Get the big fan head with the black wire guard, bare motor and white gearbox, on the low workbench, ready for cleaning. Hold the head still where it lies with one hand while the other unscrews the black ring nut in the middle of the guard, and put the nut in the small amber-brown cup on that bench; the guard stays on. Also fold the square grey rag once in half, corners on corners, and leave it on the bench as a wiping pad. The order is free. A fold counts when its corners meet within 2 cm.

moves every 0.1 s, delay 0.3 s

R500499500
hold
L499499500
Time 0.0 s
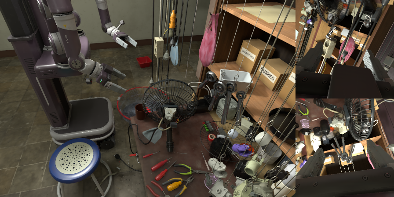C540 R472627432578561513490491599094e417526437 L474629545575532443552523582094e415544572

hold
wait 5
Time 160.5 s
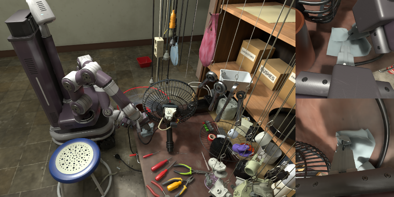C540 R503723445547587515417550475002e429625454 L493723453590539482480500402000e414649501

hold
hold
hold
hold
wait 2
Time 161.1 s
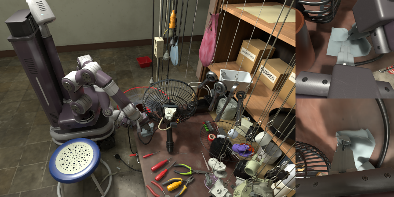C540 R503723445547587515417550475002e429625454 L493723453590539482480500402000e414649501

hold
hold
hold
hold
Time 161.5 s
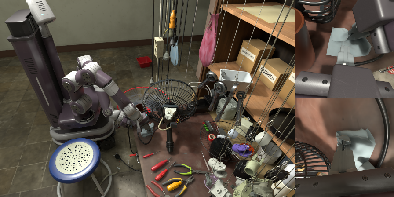C540 R503723445547587515417550475002e429625454 L493723453590539482480500402000e414649501

hold
R498499501503500503500
R495499502506499507500
R493499501507499509500
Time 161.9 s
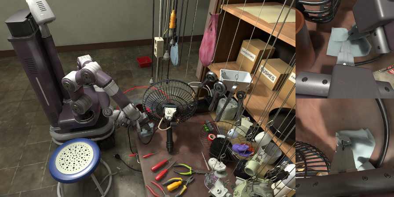C540 R503723445547587515417550475002e429625454 L493723453590539482480500402000e414649501

R493499501507499509500
R492500502507500508500
R491502502507501507500
R491503503507501507500
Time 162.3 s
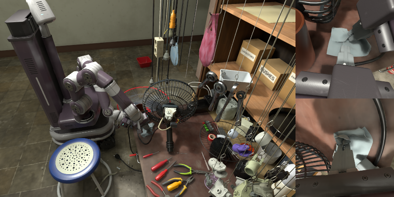C540 R501722445539590522413543478002e432624451 L493723453590539482480500402000e414649501

R492502503506501506500
R495501502504501504500
hold
hold
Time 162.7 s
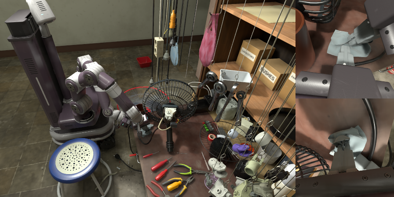C540 R497724446529590531408536483002e434625449 L493723453590539482480500402000e414649501

hold
hold
hold
hold
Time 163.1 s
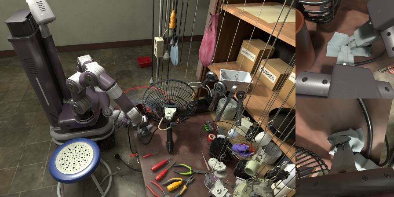C540 R496724446527590533407534484002e434625448 L493723453590539482480500402000e414649501

hold
R499499500
hold
hold
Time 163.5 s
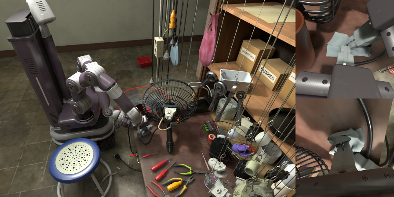C540 R496724446527590533407534484002e434625448 L493723453590539482480500402000e414649501

hold
hold
hold
hold
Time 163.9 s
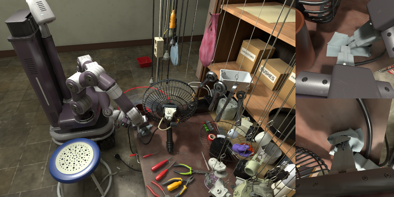C540 R496724446527590533407534484002e434625448 L493723453590539482480500402000e414649501

hold
hold
hold
hold
